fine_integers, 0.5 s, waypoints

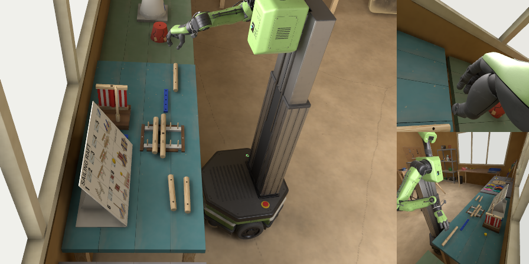R 386 -357 181, 13 -9 -99, 80 -58 16, 28, tips 15 25 125, 23 68 126, 6 68 126, -10 40 66. Base. Camera 750 1444 1482, -20 -66 -72, -98 20 8
38598,-35739,18096,26676,13680,1122,2763,1546,2542,12469,2334,6797,12557,624,6813,12570,-985,4038,6574,0,0,0

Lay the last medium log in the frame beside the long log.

37689,-30961,7698,22711,19086,2179,3317,1546,2242,12469,2334,7097,12557,624,7113,12570,-989,4076,6545,-4,0,13
